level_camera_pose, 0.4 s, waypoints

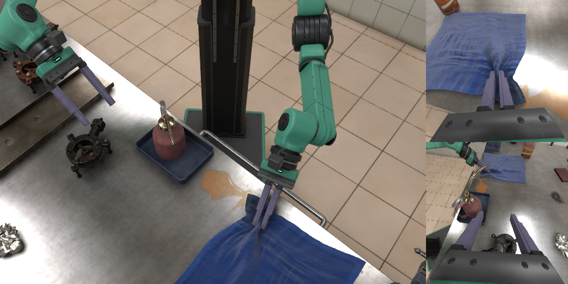R -256 620 531, 59 67 -46, -61 0 -79, 62. L 101 788 344, -32 67 -67, -90 0 43, 7. Camera 1665, -1 81 58, 100 1 0
R436655383559567454439500421062 L525697336468567433410500543007

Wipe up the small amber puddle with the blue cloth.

R436655382559567455439500421062 L525698336468568434410500543008
